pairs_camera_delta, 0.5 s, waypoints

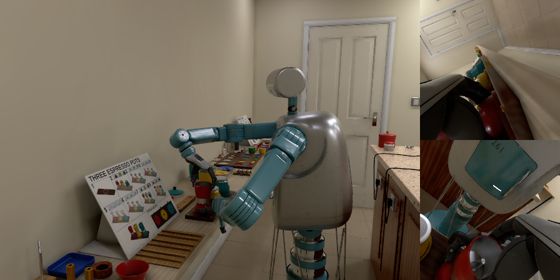R -30 191 1446, 0 99 15, 90 7 -43, 65, tips 15 8 124, 24 88 125, 6 88 125. L -26 288 1456, -76 25 59, -55 22 -80, 65, tips 15 -7 125, 24 -89 125, 6 -85 125. Base. Camera 551, 0 -99 -16

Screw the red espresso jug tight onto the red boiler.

R: position x=+0 y=+3 z=+0 rotation rx=+0.3 ry=+25.7 rz=+3.9 grip=-15 thumb thumb_x=+3 thumb_y=+35 thumb_z=-6 index index_x=-2 index_y=-17 index_z=-1 middle middle_x=-1 middle_y=-19 middle_z=-3 | L: position x=+0 y=+0 z=+0 rotation rx=+0.0 ry=+0.0 rz=-0.1 grip=-15 thumb thumb_x=+4 thumb_y=-41 thumb_z=-9 index index_x=-2 index_y=+21 index_z=-2 middle middle_x=-1 middle_y=+19 middle_z=-5 | base forward=+0 left=+0 turn_left=+0.0
